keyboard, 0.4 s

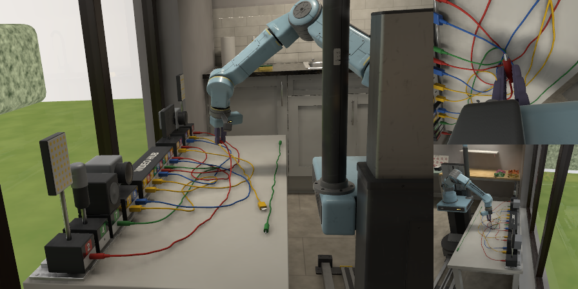R -14 360 1396, -10 98 18, 89 0 45, 10. Base. Camera 469, -2 26 97, 100 6 0

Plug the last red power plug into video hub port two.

> a99 f6 s66 q31 x10
